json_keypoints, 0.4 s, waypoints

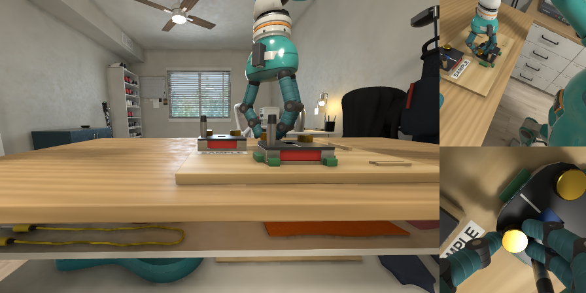R 504 -6 64, 1 0 -100, -54 -84 0, 19, tips 0 -18 146, 12 17 147, -12 19 147. L 298 268 323, 29 -84 -46, -86 -44 27, 126, tips 0 75 145, 12 -74 147, -12 -74 147. Base. Camera 179 18 86, 97 19 -17, 19 -98 0
{"right": {"points": [502.9, -5.3, 184.0, 514.1, 10.8, 64.0, 493.2, -22.0, 64.0], "thumb": [0.0, -18.3, 145.9], "index": [11.5, 16.7, 147.2], "middle": [-11.5, 18.7, 146.6]}, "left": {"points": [263.8, 368.6, 378.3, 236.0, 235.7, 342.1, 361.0, 300.5, 303.1], "thumb": [0.0, 75.1, 145.4], "index": [11.5, -74.1, 146.5], "middle": [-11.5, -74.1, 146.5]}, "base": [0.0, 0.0, 0.000]}

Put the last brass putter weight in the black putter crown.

{"right": {"points": [501.3, -3.5, 184.0, 504.0, 20.9, 63.9, 498.6, -28.9, 64.1], "thumb": [0.0, -24.5, 145.4], "index": [11.5, 23.5, 146.7], "middle": [-11.5, 23.3, 146.6]}, "base": [0.5, 0.2, 0.000]}
